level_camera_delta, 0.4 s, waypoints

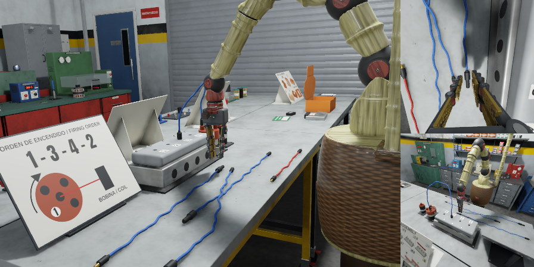R 49 396 1392, 0 100 -1, -90 1 44, 25. Base. Camera 480, -1 22 98, 100 4 0

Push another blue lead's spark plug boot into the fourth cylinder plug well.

R501511499501499500500 B500500500
